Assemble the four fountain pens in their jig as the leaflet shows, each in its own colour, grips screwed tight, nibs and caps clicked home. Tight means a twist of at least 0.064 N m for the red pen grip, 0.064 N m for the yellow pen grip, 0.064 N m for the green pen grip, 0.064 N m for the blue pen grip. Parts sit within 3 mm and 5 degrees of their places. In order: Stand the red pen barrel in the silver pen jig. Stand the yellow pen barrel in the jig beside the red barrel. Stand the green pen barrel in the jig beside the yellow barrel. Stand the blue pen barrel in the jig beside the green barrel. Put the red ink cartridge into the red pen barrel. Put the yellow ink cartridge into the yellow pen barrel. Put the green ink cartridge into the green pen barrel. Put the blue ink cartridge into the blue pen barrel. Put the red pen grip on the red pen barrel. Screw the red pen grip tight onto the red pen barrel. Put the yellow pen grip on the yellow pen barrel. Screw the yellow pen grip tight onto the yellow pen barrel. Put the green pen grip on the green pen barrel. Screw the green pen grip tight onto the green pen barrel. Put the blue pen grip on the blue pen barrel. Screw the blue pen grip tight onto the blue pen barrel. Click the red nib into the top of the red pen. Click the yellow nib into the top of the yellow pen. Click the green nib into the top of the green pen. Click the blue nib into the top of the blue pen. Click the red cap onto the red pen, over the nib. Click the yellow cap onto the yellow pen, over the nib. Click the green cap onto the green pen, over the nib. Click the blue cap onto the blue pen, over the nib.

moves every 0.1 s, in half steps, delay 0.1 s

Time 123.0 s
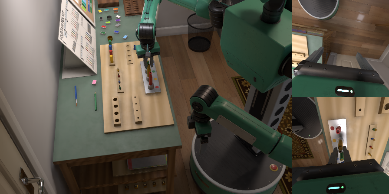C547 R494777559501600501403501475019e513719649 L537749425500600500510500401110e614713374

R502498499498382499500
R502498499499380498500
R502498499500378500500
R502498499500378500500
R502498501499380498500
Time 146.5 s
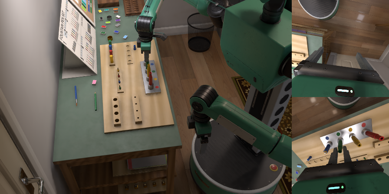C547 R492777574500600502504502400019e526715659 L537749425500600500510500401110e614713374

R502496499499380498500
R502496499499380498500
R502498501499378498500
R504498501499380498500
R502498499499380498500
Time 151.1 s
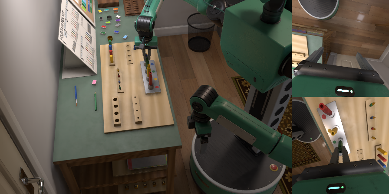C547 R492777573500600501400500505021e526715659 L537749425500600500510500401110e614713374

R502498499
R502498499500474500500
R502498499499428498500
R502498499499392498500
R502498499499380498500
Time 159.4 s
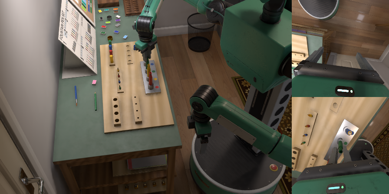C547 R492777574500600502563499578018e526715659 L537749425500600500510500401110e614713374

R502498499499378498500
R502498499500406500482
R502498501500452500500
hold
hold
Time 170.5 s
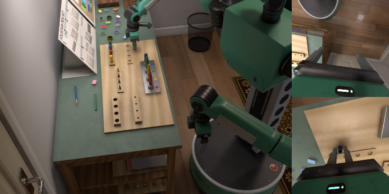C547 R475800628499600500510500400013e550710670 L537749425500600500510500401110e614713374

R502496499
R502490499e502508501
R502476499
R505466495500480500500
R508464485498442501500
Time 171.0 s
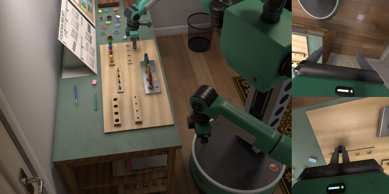C547 R475797628499600500511500401011e551710671 L537749425500600500510500401110e614713374

R513466473500412500500
R517468464500404500500
R519470459500404500500e498506501
R521472457500402500500
R519472457498402501500
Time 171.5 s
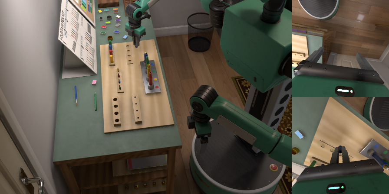C547 R478789620499600500579500438011e552710671 L537749425500600500510500401110e614713374

R519472457500402500500
R519470457501402502500e488504495
R521470457501402502500e488508495
R521472457500404500500e484506494
R519472457500404500500e482506495
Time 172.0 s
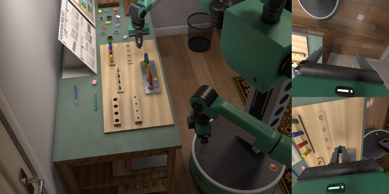C547 R483782608499600499597501523011e551710671 L537749425500600500510500401110e614713374

R519472457500402500500
R521470459500402500500
R521470457500402500500
R521472457501402502500
R519476459501404502500
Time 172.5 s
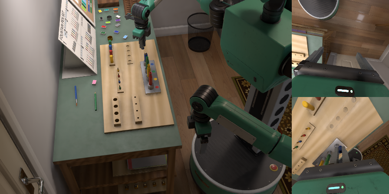C547 R487775597499600500543501590011e546711669 L537749425500600500510500401110e614713374

R520478461500402500500
R515488466500402500500e474510491
R510502478500402500500
R507506488500426500500
R505502495500462500500
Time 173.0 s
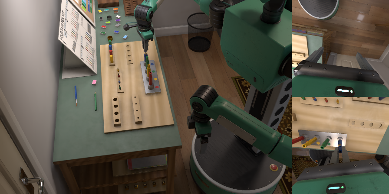C547 R491773589499600500457500590011e541712667 L537749425500600500510500401110e614713374

hold
hold
R502508501
R502516501501500498500
R502516501
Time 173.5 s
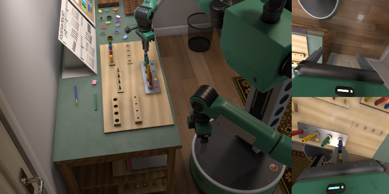C547 R491775589500600500449500586011e540712667 L537749425500600500510500401110e614713374

R500508500
R502504499
R504504499
hold
hold
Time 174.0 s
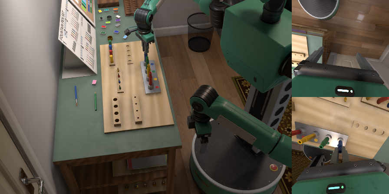C547 R491777589500600500449500586011e540712667 L537749425500600500510500401110e614713374

hold
R502502501500546500500
R502502501500594500500
R502502499502614499500
R502502499502616499500
R502502499502616499500e494506500
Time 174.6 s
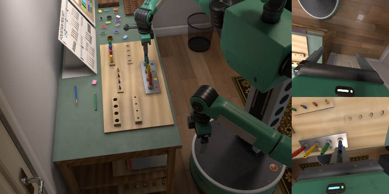C547 R491777589500600500500500600011e540711667 L537749425500600500510500401110e614713374

R502502501502618499500
R502502501502618499500
R502502501502618499500
R502502501502618501500
R502502501502616499500e496506501
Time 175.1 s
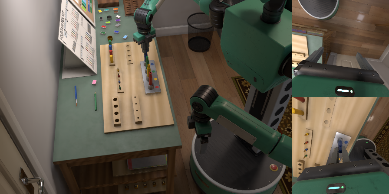C547 R491777589501600500587499549011e540712667 L537749425500600500510500401110e614713374

R502502501502616499500
R502502501502616499500
R504502501502618499500
R504502501502616499500
R504502501502616499500
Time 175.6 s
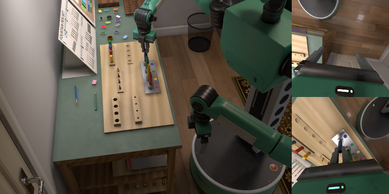C547 R491777589500600500586500449011e540712667 L537749425500600500510500401110e614713374

R502502499502616499500e491506498
R502502499502618499500
R502502501502618499500
R504502501502616499500
R504502501502616499500
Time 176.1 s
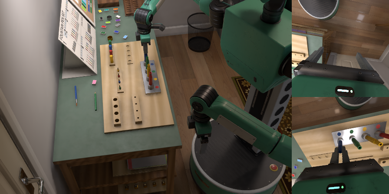C547 R491777589500600500498500400011e540712666 L537749425500600500510500401110e614713374

R502502501502616499500e494506500
R502502501502616499500
R502502501502618499500
R504502501502618499500
R504502501502618501500
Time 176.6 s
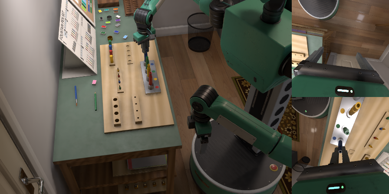C547 R491777589501600500412501452011e540712666 L537749425500600500510500401110e614713374

R504502499502610501500
R502502499500570500500
hold
R502502501
hold
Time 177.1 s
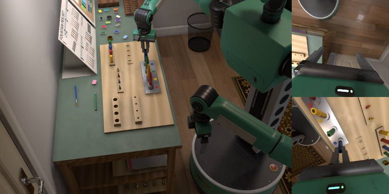C547 R491777589501600500403500524011e540712666 L537749425500600500510500401110e614713374

R502502499500500500510
R502502499502500499507
R502500499500492500500
R502496501500452500500e496508501
R504496501498408501500
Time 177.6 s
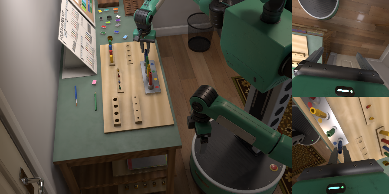C547 R491778589501600500402501522018e539712666 L537749425500600500510500401110e614713374

R504498499498384501500
R502498499500380500500
R502498499500378500500
R502496499498380499500
R504498499498380499500
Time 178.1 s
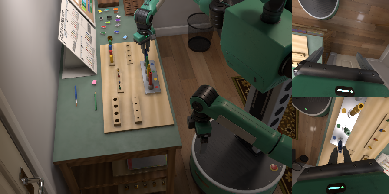C547 R491777589500600501427501431018e540712666 L537749425500600500510500401110e614713374

R502498499498380501500e494508500
R502498499500378500500
R502496499500378500500
R502498501500380500500
R502498499498380501500
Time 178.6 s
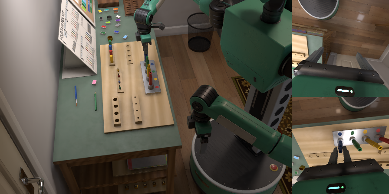C547 R491777589501600501528500404018e540712666 L537749425500600500510500401110e614713374

R502496499498380499500
R504496499499378498500
R502498499498380501500e496504499
R502498499498380501500
R502496499498380501500
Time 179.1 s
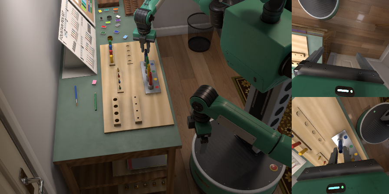C547 R491777589501600500598499482018e540712666 L537749425500600500510500401110e614713374

R504498499500380500500
R504498499498380501500e496504499
R502498499498378501500
R502496501498380501500
R502498501498388501482
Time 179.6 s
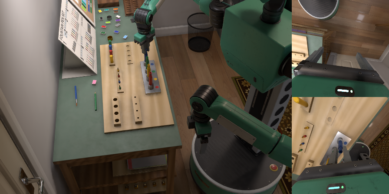C547 R491777589501600500561499579018e540712667 L537749425500600500510500401110e614713374

R502498499500428500500
R502498499500472500500
hold
R502498499500508500500
R502498499500550500500
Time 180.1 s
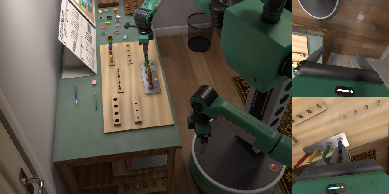C547 R491777589501600500511500599011e540711666 L537749425500600500510500401110e614713374

R504498499502594501500e496506501
R504498499502616501500
R502498499502620501500
R502498499502622499500
R502498501502620499500
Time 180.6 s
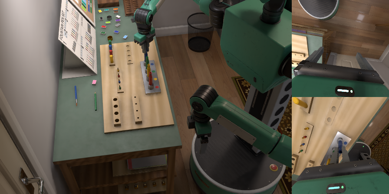C547 R491777589501600500578499563011e540712666 L537749425500600500510500401110e614713374

R502498501502620501500
R502498501502622501500e496506499
R502498499502620501500
R502498499502620499500
R502498501502620499500
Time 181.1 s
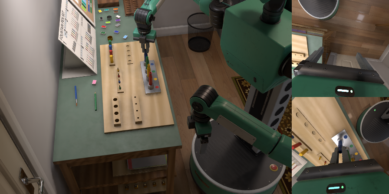C547 R491777589500600500591500459011e540712667 L537749425500600500510500401110e614713374

R502498501502620499500
R502498501502622499500e493504498
R502498499502620501500
R502498499502620501500
R502498501502620499500
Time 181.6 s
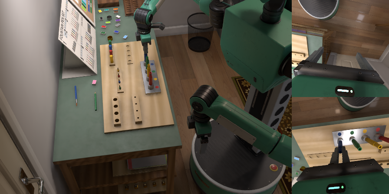C547 R491777589501600500505500400011e540712667 L537749425500600500510500401110e614713374

R502498501502622499500e496506501
R502498501502620501500
R502498499502620501500
R502498501502620499500
R502498501502620499500
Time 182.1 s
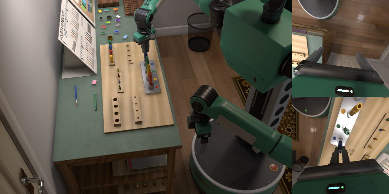C547 R491777589500600500413500451011e540712667 L537749425500600500510500401110e614713374

R502498501502612499500
R504498499502572499500
hold
R504498499502504499500
hold
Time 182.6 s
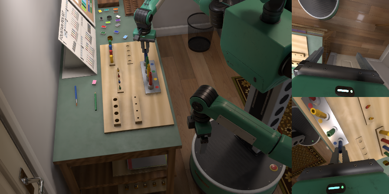C547 R491777589501600500403501524011e540711667 L537749425500600500510500401110e614713374

hold
R502498501500500500510
R502498501500500500507
hold
hold
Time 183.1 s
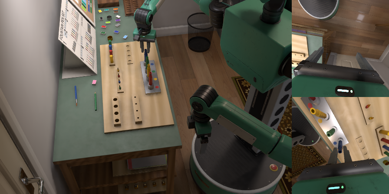C547 R491777589501600500403501524020e540711667 L537749425500600500510500401110e614713374

R502496499500492500500
R502496499500450500500e494508500
R504498499500406500500
R502498499498384501500
R502498499498380501500
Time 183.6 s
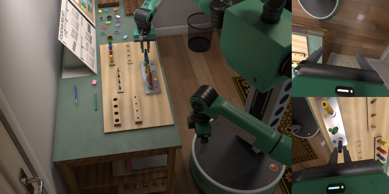C547 R491777589501600500401501490018e540712667 L537749425500600500510500401110e614713374

R502498499500380500500
R504498499500380500500
R504498499498378499500e496506501
R502498499498378499500
R502498499498380501500
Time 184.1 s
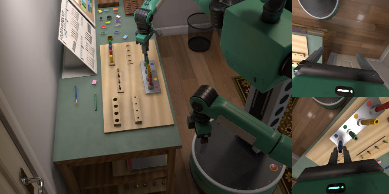C547 R491777589501600500463500407018e540712667 L537749425500600500510500401110e614713374

R502498501500382500500
R502496499500380500500
R502498499498380501500
R502498499498380501500e496504499
R504498501500380500500
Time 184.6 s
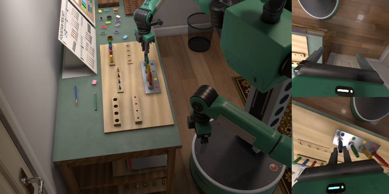C547 R491777589501600500566500425018e540711666 L537749425500600500510500401110e614713374

R502498499500378500500
R502498499498378499500
R502498499498378499500
R502498499498380501500e496506501
R504498499498380501500
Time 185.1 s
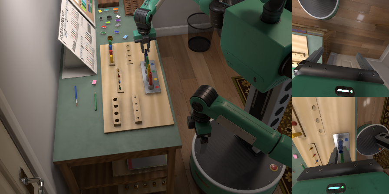C547 R491777589501600500597499526018e540711666 L537749425500600500510500401110e614713374

R502496499498380501500
R502498499498380501500
R502498499498388501482
R504498499500428500500
R504498499500472500500
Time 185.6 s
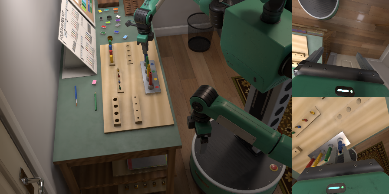C547 R491777589501600500524500597011e540712666 L537749425500600500510500401110e614713374

hold
R502498501500508500500
R502498501500548500500
R502498499501594502500e496506499
R504498499502616501500
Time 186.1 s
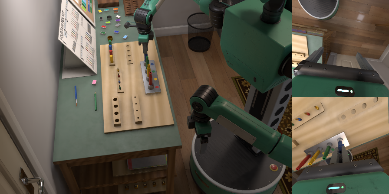C547 R491777589501600500525500597011e540711666 L537749425500600500510500401110e614713374

R502498499502620499500
R502498499502620499500
R502498499502622501500
R502498499502620501500e496504501
R502498501502620499500
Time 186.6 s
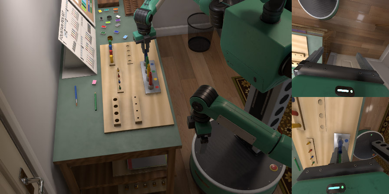C547 R491777589501600500597499523011e540711666 L537749425500600500510500401110e614713374

R502498501502620499500
R502498501502620499500
R502498499502620501500
R502498499504622499500e492508500
R502498499502620499500
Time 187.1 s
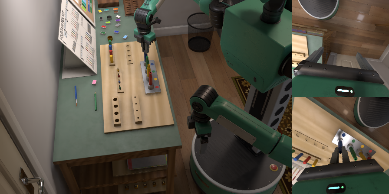C547 R491777589500600500565499424011e540711667 L537749425500600500510500401110e614713374

R502498501502620499500
R504498501502622501500
R504498501502620501500
R502498501502620499500
R502498501502620499500
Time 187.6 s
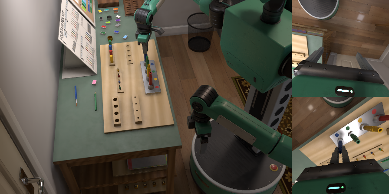C547 R491777589500600500462500408011e540712667 L537749425500600500510500401110e614713374

R502498499502622499500e493506498
R502498499502620499500
R502498501502620499500
R502498501502612501500
R504498501502572501500
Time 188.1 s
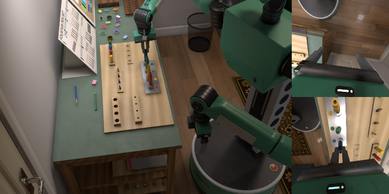C547 R491777589501600500400501492011e540712667 L537749425500600500510500401110e614713374

R504498499502526499500
hold
hold
R502498501500500500510
R502498501500500500507
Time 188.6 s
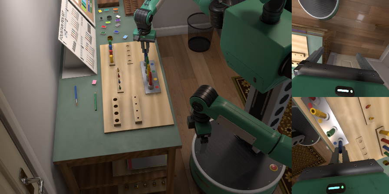C547 R491777589501600500403501524011e540712666 L537749425500600500510500401110e614713374

hold
hold
R502498499500492500500
R502496499500452500500
R504496499500408500500e495508497 Le498500499
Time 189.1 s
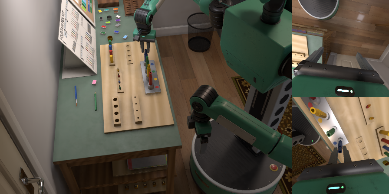C547 R491777589501600500402501522018e540712667 L537749425500600500510500401110e614713374

R504498499498384501500
R502498499498378501500
R502498499498378501500
R502498499499380498500
R502498499499380498500
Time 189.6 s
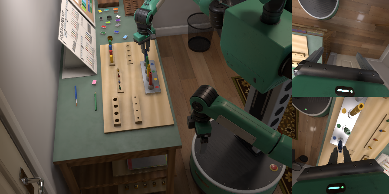C547 R491777589500600500428500431018e540712667 L537749425500600500510500401110e614713374

R502498499498380501500
R504498499498380501500e498506499 Le498502499
R504498499498378501500
R502498499500380500500
R502498501500380500500
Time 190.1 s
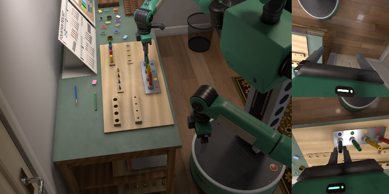C547 R491777589501600500529500404018e540712667 L537749425500600500510500401110e614713374

R502498499498380501500
R502498499498380499500
R502496499500378500500e494506500
R502498499500380500500
R502498499498380501500
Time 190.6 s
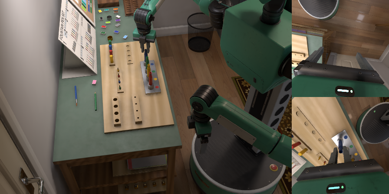C547 R491777589501600500598499482018e540712666 L537749425500600500510500401110e614713374

R504498499498380499500
R504496499498380501500
R502498499498378501500
R502498501498378501500e496506501
R502498499498388501482
